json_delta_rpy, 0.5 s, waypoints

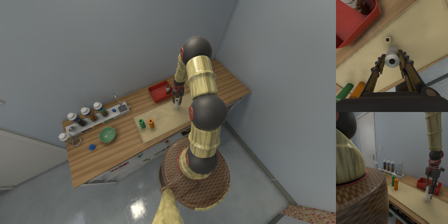R 533 -208 115, 0 0 -100, -58 -82 0, 39. Base. Camera 37 157 1055, 41 -23 -88, -48 -88 0

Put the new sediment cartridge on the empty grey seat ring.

{"arm": {"position": {"x": -0.2, "y": 0.5, "z": 130.9}, "grip": 0.00}, "base": {"forward": 0.0, "left": -0.1, "turn_left": 0.0}}
